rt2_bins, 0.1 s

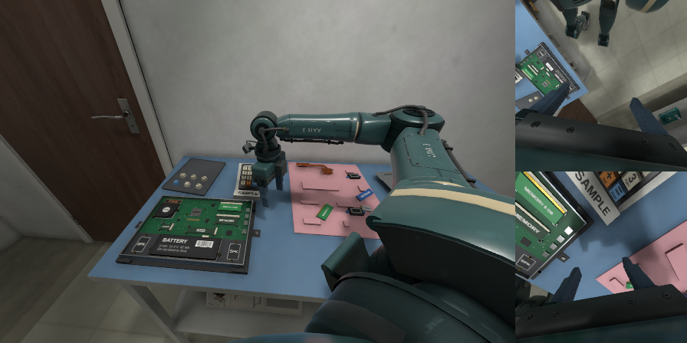R 379 -353 79, -17 -5 -99, 31 -95 -1, 75. L 316 157 401, 0 0 -100, 0 100 0, 110. Base. Head -40 36. Camera 97 -56 452, 62 -52 -58, -64 -77 0

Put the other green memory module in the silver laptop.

0 120 119 128 130 126 153 81 128 128 128 128 128 128 0 128 128 128 128 128
